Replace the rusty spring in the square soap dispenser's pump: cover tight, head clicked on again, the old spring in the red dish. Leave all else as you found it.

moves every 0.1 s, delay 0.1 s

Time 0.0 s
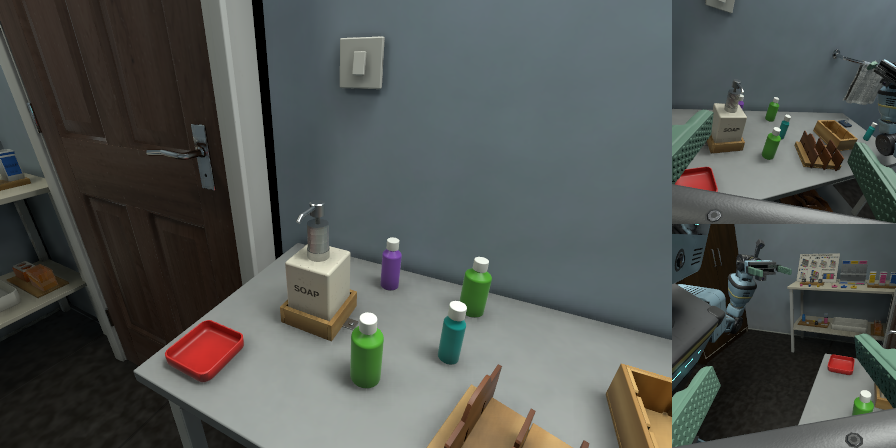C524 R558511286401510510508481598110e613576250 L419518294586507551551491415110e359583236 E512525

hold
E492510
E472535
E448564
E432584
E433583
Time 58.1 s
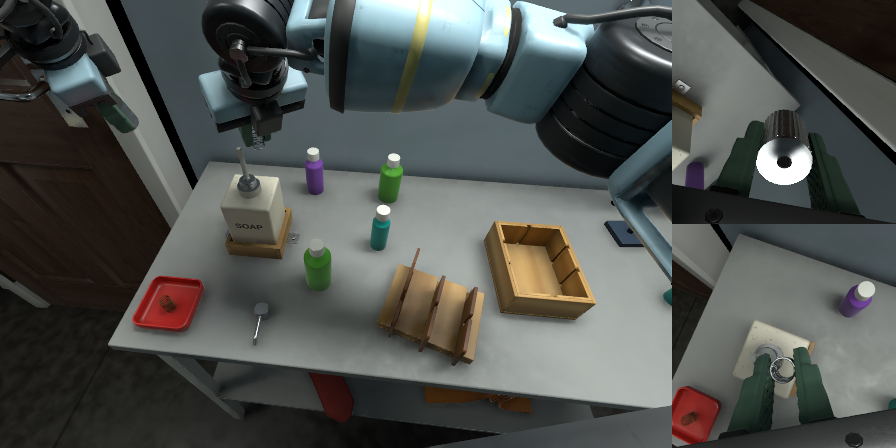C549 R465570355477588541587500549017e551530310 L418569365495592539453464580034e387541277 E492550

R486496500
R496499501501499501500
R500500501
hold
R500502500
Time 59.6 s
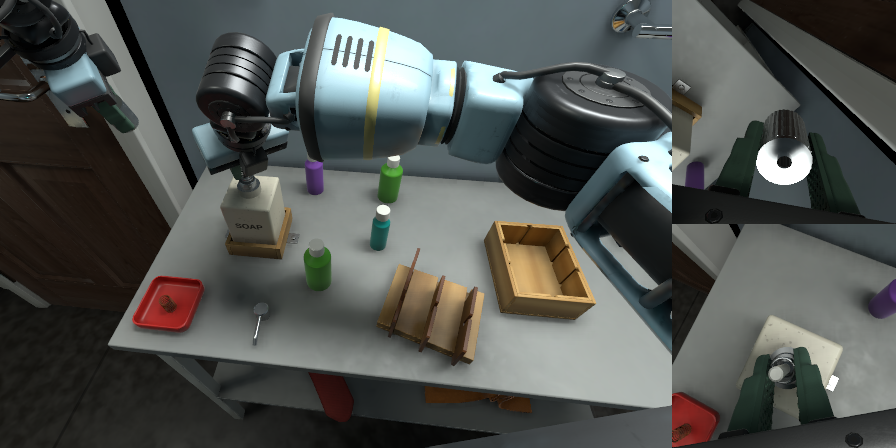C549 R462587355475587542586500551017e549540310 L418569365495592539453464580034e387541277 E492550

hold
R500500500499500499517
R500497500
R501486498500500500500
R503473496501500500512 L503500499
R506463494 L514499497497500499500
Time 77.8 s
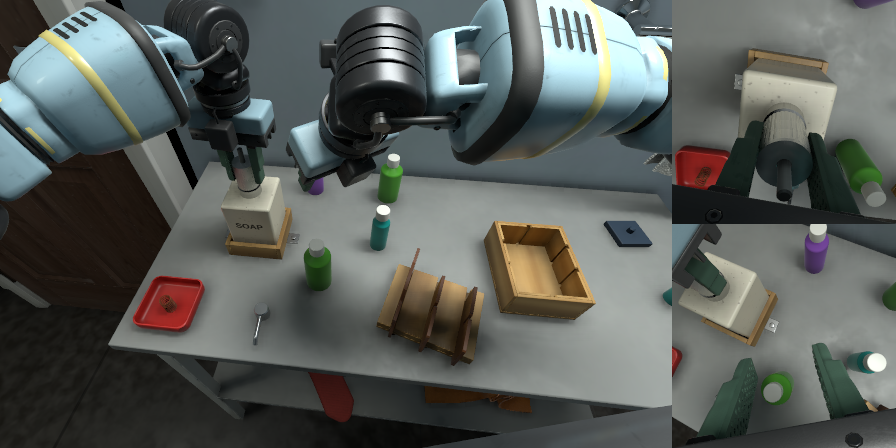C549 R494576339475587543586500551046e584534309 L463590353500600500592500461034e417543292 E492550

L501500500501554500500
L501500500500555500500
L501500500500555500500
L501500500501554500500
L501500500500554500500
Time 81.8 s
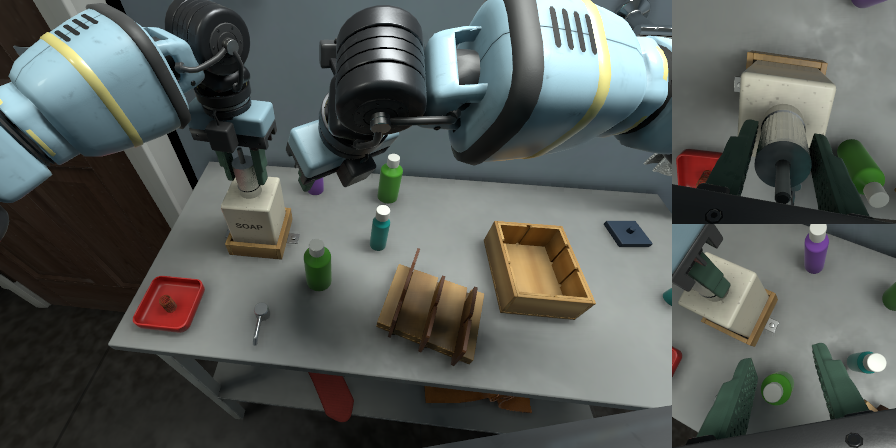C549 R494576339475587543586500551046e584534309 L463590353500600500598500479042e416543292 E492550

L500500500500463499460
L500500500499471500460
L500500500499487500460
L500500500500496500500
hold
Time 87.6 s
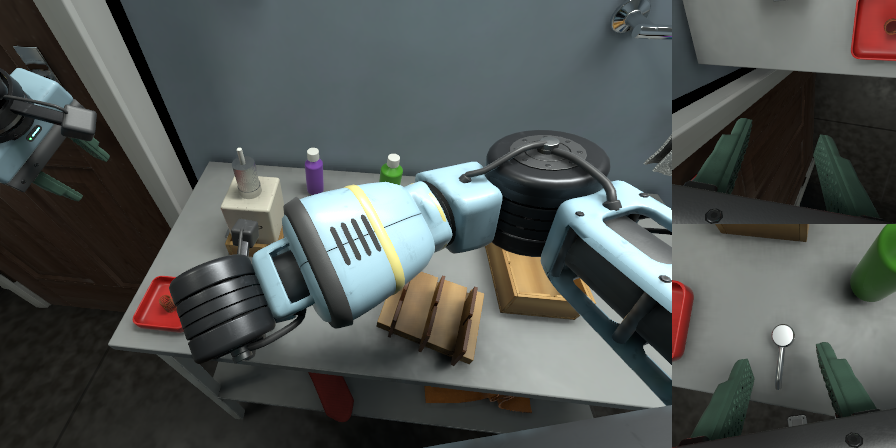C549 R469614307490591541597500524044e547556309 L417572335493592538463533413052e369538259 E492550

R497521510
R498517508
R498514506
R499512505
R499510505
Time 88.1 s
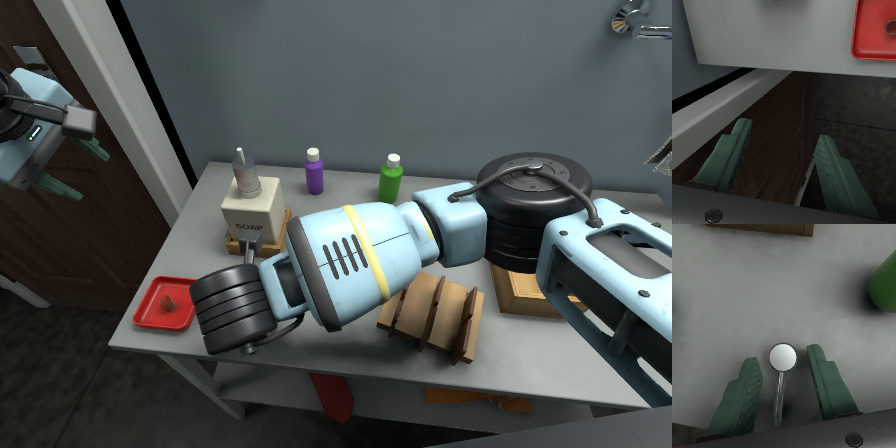C549 R468624312490591541597500524038e547561307 L417572335493592538463533413052e369538259 E492550

R499506503
hold
hold
R500500500500500500462
hold
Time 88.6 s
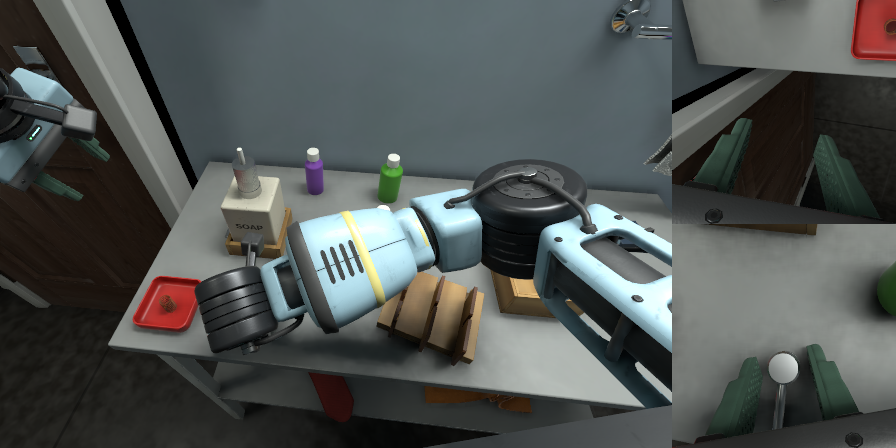C549 R468626313490591541597500524035e547562307 L417572335493592538463533413052e369538259 E492550

hold
hold
hold
hold
R500485500
R500468502e502480505
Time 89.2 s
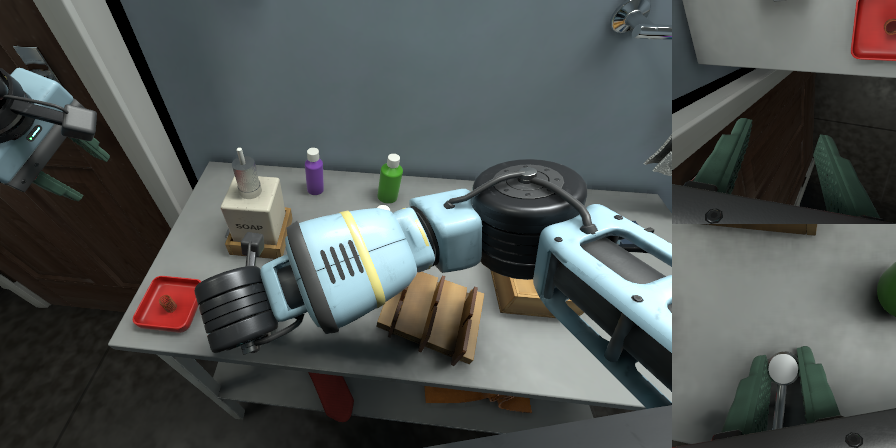C549 R468624313490591541597500524023e547561307 L417572335493592538463533413052e369538258 E492550

R499456509e502472506
R498451515500501500500e502471506
R497450522e502471505
R497451526499501500500
R496452529500501500500
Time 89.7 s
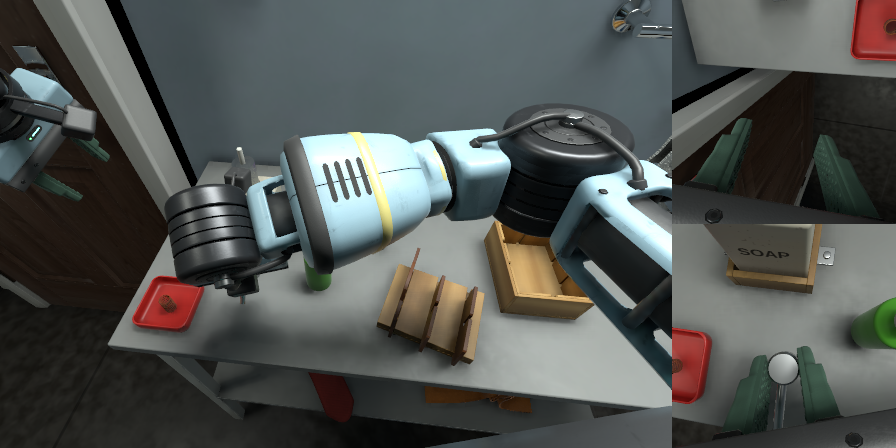C549 R467598322490591541597500523023e548545310 L417572335493592538463533413052e369538258 E492550

R496455532500501500500
R495456534500501500500
R495457535
R495458535500501500500
R495460533
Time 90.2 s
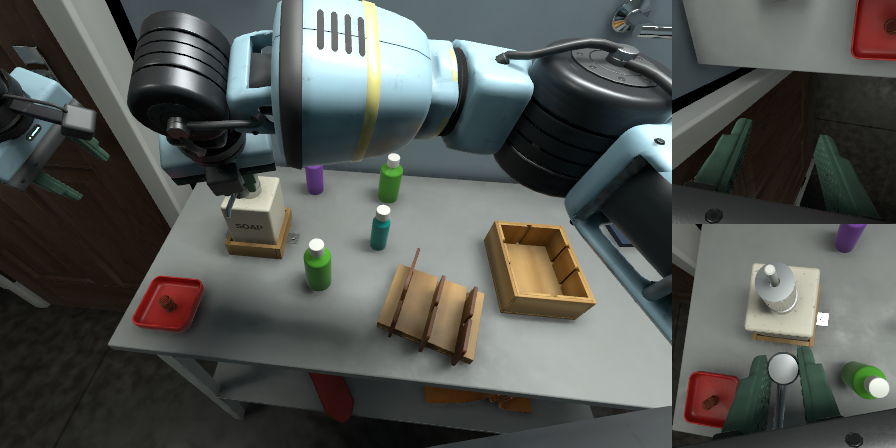C549 R464571342491591540598500521023e545533309 L417572335493592538463533413052e369538258 E492550

R496467526501501500500
R497477518501501500500
R499488510
hold
hold
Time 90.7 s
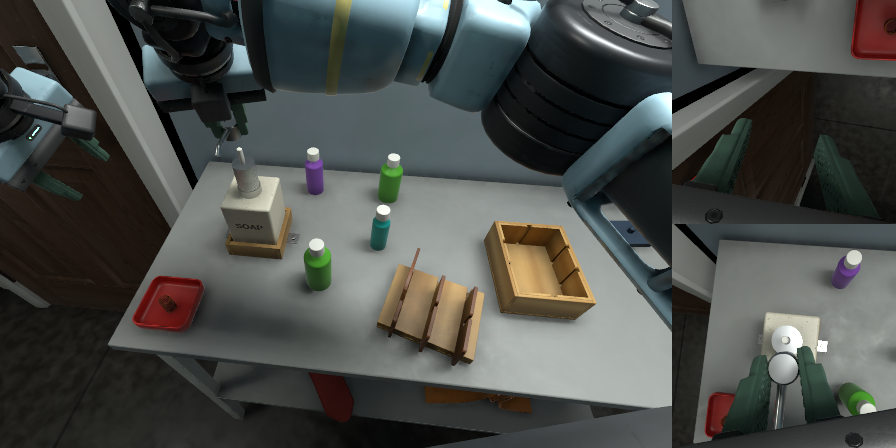C549 R463563349491591541598500520023e541527308 L417572335493592538463533413052e369538258 E492550

hold
R499510508
R498520514
R497521513
R498517509
R500513505
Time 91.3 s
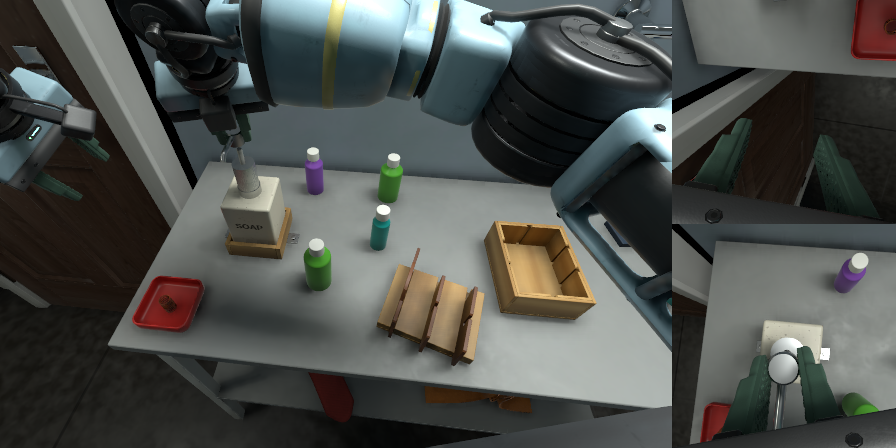C549 R462570354491591541598500520023e539531308 L417572335493592538463533413052e369538258 E492550

R500511501
R500509500
R500510500
R500510500
R500510500
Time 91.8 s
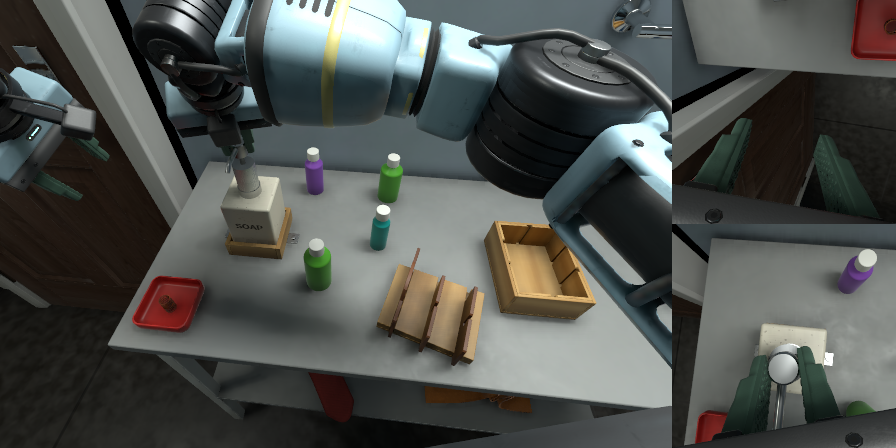C549 R462575354491590542598500520023e540534308 L417572335493592538463533413052e369538259 E492550

R500511500
hold
hold
hold
R501513500
R501515500
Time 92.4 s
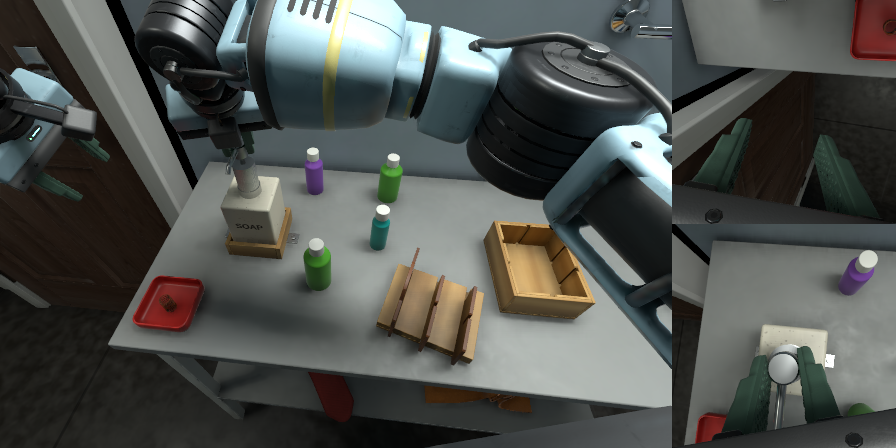C549 R462575355491590543598500520023e540534309 L417572335493592538463533413052e369538259 E492550

hold
hold
R500509500
R500504500
R500500500
R501498500
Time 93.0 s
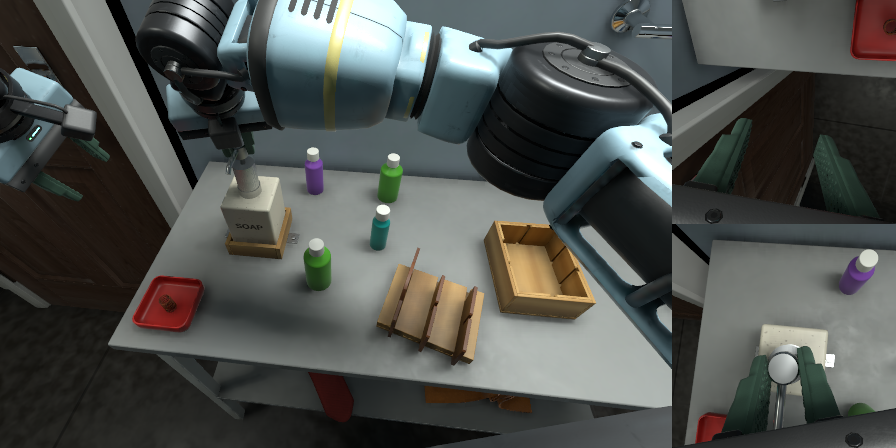C549 R462575354491590542598501520023e540534308 L417572335493592538463533413052e369538258 E492550

R501497500
hold
hold
R500498500
R500499500500500499523
hold
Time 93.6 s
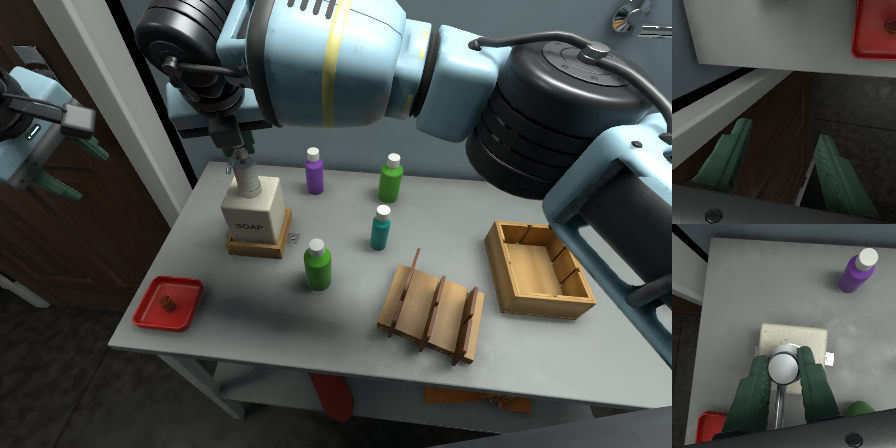C549 R462575354491591541598500520024e539534308 L417572335493592538463533413052e369538258 E492550

R501498499
R501491494
R504481489
R512475484500498500500
R522476481500495500500
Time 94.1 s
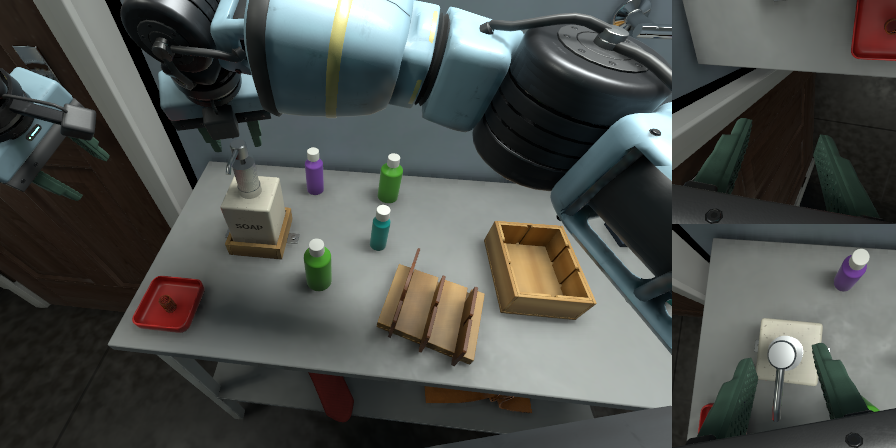C549 R465568350491591541598500521046e543530309 L417572335493592538463533413052e369538258 E492550

R533488481500492500500
R541501483500490500500
R545509484499489500500
R545509484499489500500
R543509484499489500500
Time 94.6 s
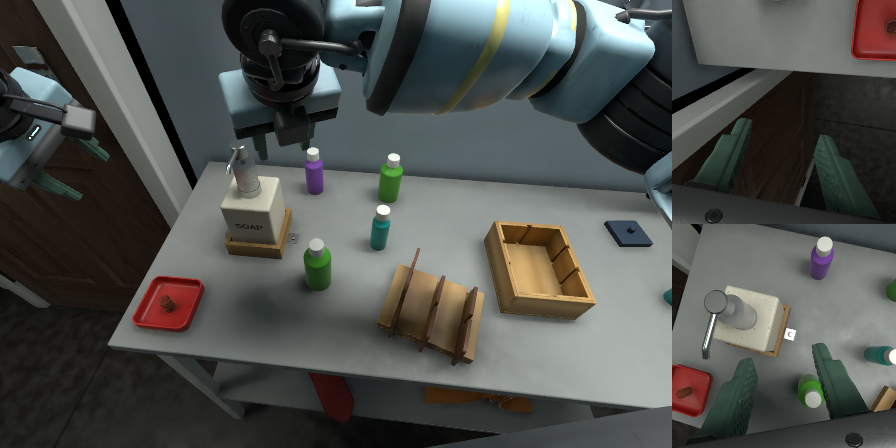C549 R486567340484590540592500538046e570531311 L417572335493592538462533413052e369538258 E492550

R540508485500490500500e548507493
R532507488500492500500e538503492
R522505491499495500500
R511503496
R503501499500499500500
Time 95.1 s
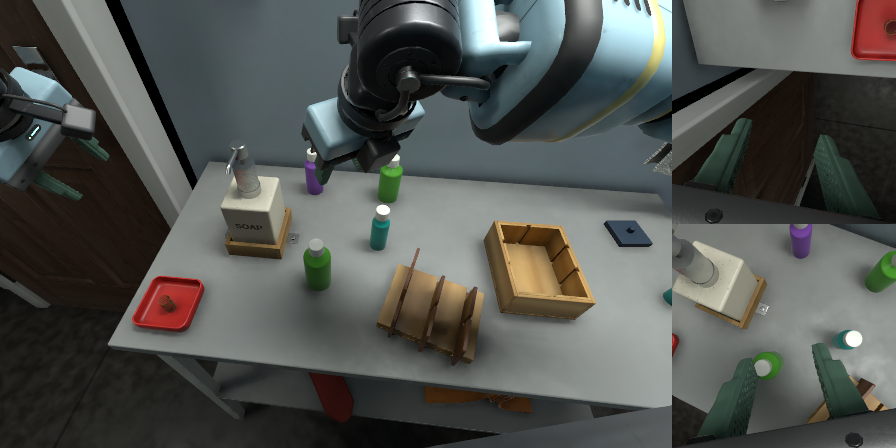C549 R501570335479590537587500549046e588534307 L417572335493592538463533413052e369538258 E492550

hold
hold
hold
hold
hold
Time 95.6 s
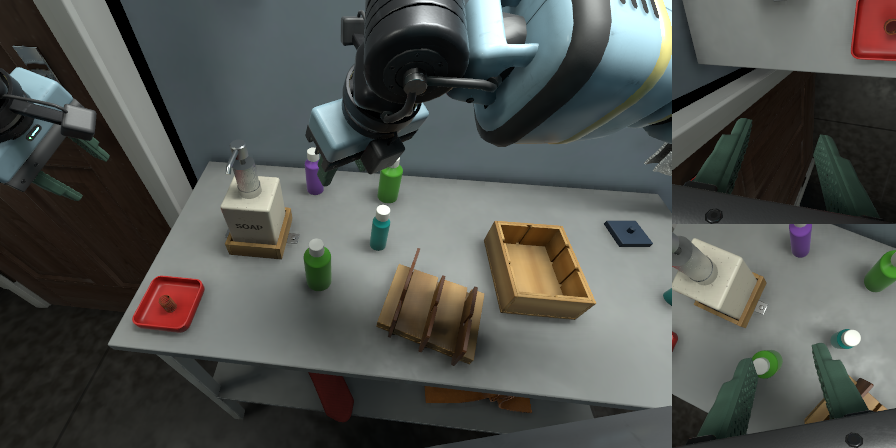C549 R501570335478590537587500550046e588534307 L417572335493592538463533413052e369538258 E492550

hold
hold
hold
hold
hold
